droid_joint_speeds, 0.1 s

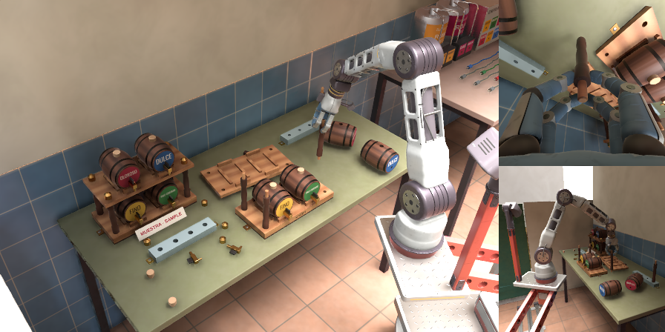R joints 69 18 109 22 45 -165, 552 -474 218, 30 -5 -95, 16 99 -1, 16, tips 18 -15 146, 18 17 146, -18 5 143, -18 -5 142. Torso joints 366. Base. Camera 925 1134 1329, -5 -78 -63, -100 6 0

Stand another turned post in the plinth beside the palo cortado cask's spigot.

[-0.22, -0.41, 0.64, 0.07, -0.28, 0.10, 0.99, 0.000, 0.000, 0.000, 0.000, 0.000, 0.000, 0.000, 0.000, 0.000, 0.000, 0.000, 0.000, 0.000, 0.000, 0.000, 0.00]
